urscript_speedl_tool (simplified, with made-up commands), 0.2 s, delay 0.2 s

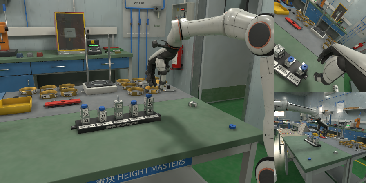R 96 285 1069, 0 100 -1, -45 0 89, 51, tips 21 31 176, 33 102 178, 9 102 178, -14 57 94, -30 55 85. Base. Camera 1219, 0 29 96, 100 -1 0

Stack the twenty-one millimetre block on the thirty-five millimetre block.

speedl(in_tool([-0.240, 0.003, -0.001, 0.01, 0.01, -0.14]), a=5)
rq_move(161)
set_thumb([0.000, 0.000, 0.000])
set_index([0.000, 0.000, 0.000])
set_middle([0.000, 0.000, 0.000])
set_ring([0.000, 0.000, 0.000])
set_little([0.000, 0.000, 0.000])
set_base([0.000, 0.000, 0.00])
